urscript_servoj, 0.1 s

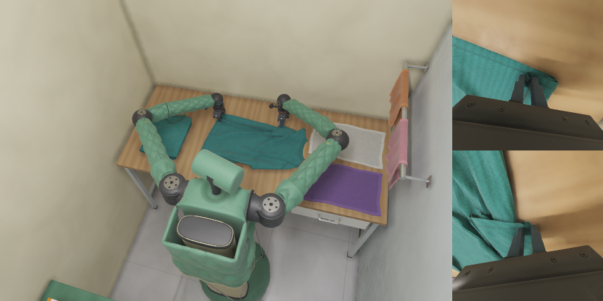R joints 88 32 -106 81 -82 80 -42, 863 -162 839, -17 0 -98, 98 -1 -17, 15. L joints 87 46 -103 94 86 -74 -41, 824 264 840, 0 0 -100, 100 -1 0, 14. Torso joints 672. Base. Camera -510 -339 2698, 49 22 -84, 27 -96 -10
servoj([1.5389, 0.5596, -1.8449, 1.4156, -1.4285, 1.3901, -0.7379]) # right
rq_move(219) # right
servoj([1.5131, 0.8002, -1.7979, 1.6489, 1.5019, -1.2982, -0.7154]) # left
rq_move(223) # left
set_torso([0.672])
set_base([0.000, 0.000, 0.0000])

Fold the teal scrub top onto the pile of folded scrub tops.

servoj([1.5399, 0.5623, -1.8453, 1.4230, -1.4290, 1.3909, -0.7332]) # right
rq_move(233) # right
servoj([1.5112, 0.7980, -1.7963, 1.6411, 1.5040, -1.2979, -0.7213]) # left
rq_move(232) # left
